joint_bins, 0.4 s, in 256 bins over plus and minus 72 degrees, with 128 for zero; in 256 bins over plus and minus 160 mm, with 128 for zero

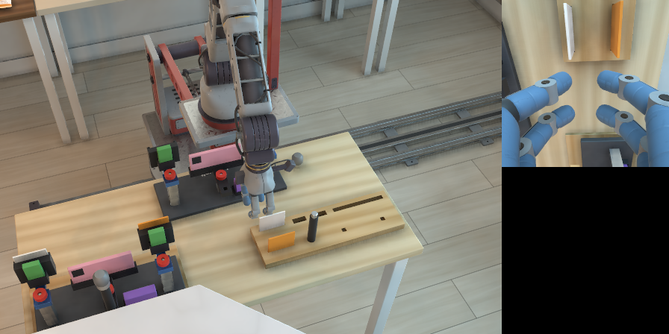R joints 9 20 102 -1 58 -7, 831 -88 165, -1 -1 -100, 100 -4 -1, 22, tips 18 -19 146, 18 19 146, -18 18 146, -18 -19 146. Torso joints 272. Base. Camera 1684 -419 1311, -63 23 -74, 35 94 0

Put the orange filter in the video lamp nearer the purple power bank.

122 139 120 128 125 133 45 128 128 128 128 128 128 128 128 128 128 128 128 128 128 128 128
